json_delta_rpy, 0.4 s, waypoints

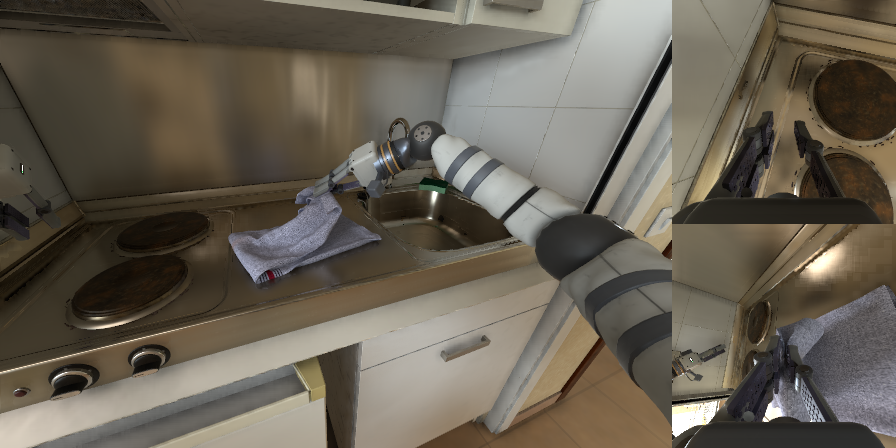R 629 -173 1020, 51 70 -49, 8 -61 -79, 8. L 650 337 1015, 55 16 -82, 27 -96 -1, 26. Camera 133 -30 1197, 84 -29 -45, -33 -94 0

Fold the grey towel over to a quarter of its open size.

{"right": {"position": {"x": 8.9, "y": -34.9, "z": -30.0}, "rotation": {"roll": 0.7, "pitch": -2.9, "yaw": -2.4}, "grip": 0.04}, "left": {"position": {"x": 0.0, "y": 0.1, "z": 0.0}}}
